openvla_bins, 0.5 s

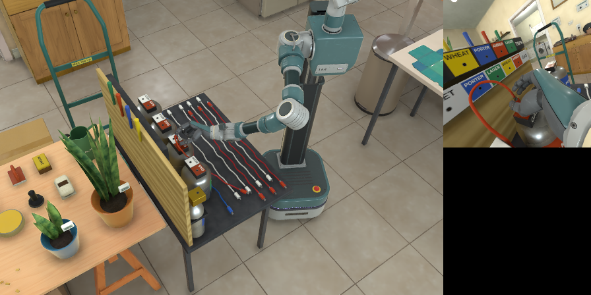R -178 -35 1827, -80 59 -8, -59 -78 21, 22, tips 15 28 124, 24 66 126, 6 65 126, -10 41 64, -22 39 58. Base. Camera 2334, 1 -64 -77

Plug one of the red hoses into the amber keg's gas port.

127 127 129 128 128 128 51 128 130 128 128 126 128 128 126 128 128 127 129 128 128 129 128 128 128
